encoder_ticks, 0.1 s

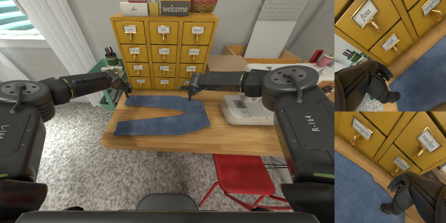R joints 99 22 -123 73 -113 49 -102, 673 -140 793, 0 0 -100, 98 -17 0, 38, tips 12 14 105, 17 64 105, 3 65 106, -10 65 102, -23 67 92. L joints 94 35 -116 65 78 -39 43, 696 252 793, 0 0 -100, -100 0 0, 38, tips 13 -14 105, 17 -65 106, 4 -64 105, -10 -65 102, -23 -67 92. Torso joints 599. Base. Camera 133 1 1267, 66 0 -75, 0 -100 0
3173,2302,648,2884,759,2605,889,38,12,14,105,17,64,105,3,65,106,-10,65,102,-23,67,92,3116,2447,730,2789,2930,1605,2534,38,13,-14,105,17,-65,106,4,-64,105,-10,-65,102,-23,-67,92,599,0,0,2048

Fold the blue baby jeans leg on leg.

3170,2299,648,2879,759,2603,888,38,12,14,105,17,64,105,3,64,105,-10,65,102,-23,67,92,3113,2447,730,2789,2928,1608,2536,38,13,-14,105,17,-65,106,4,-64,105,-10,-65,102,-23,-66,92,599,0,0,2048
